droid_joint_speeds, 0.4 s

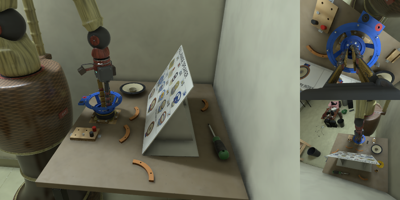R joints -5 8 37 119 -1 16 -39, 410 33 62, 1 0 -100, -70 71 -1, 14. Torso joints 243. Camera 828 -681 539, -26 83 -49, 95 30 -1

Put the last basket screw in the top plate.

[0.11, -0.25, -0.15, 0.13, 0.01, 0.28, -0.12, 0.87, 0.000]
